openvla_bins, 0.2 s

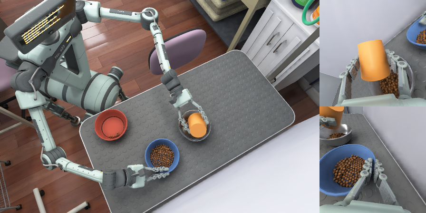R 20 282 863, 85 5 53, 8 97 -22, 5. L 163 82 863, 50 86 -7, -80 50 33, 73. Camera 1779, 1 -38 -93

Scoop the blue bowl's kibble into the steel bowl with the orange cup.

127 123 123 122 125 126 1 128 128 128 128 128 128 147
